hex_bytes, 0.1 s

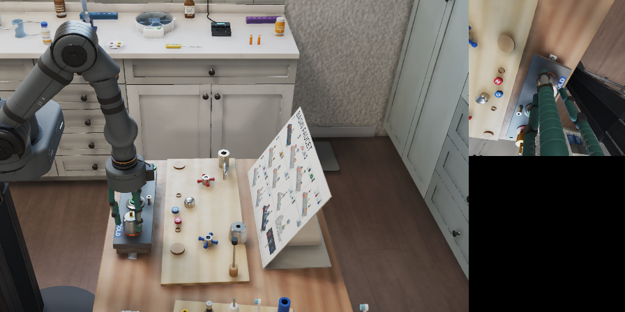R -247 1003 1026, 0 100 0, -35 0 -94, 58. Base. Camera 1093, 2 60 80, 100 -4 0

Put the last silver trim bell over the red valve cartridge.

8187F57458008008008B6800800800
